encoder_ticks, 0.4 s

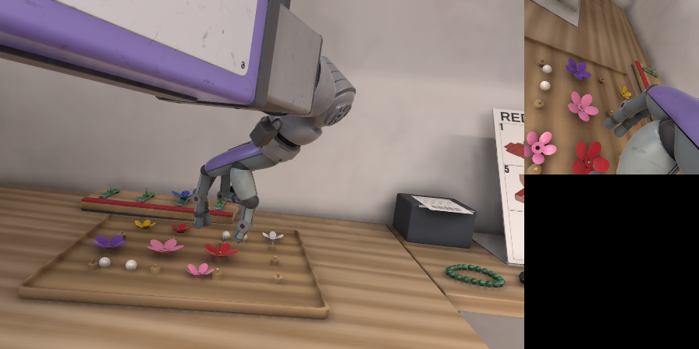R joints 19 84 85 41 -83 -91, 618 -59 57, 3 6 -100, 38 92 7, 50, tips 15 15 122, 24 80 123, 6 80 123, -8 31 78, -18 32 70. Torso joints 627. Base. Camera 77 -215 225, 97 18 -16, 20 -98 9
2260,3006,85,2515,1105,1013,50,15,15,122,24,80,123,6,80,123,-8,31,78,-18,32,70,627,0,0,2048

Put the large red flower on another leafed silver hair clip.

2260,2994,87,2515,1111,1004,50,15,14,122,24,81,123,6,80,123,-8,31,77,-18,33,71,627,0,0,2048
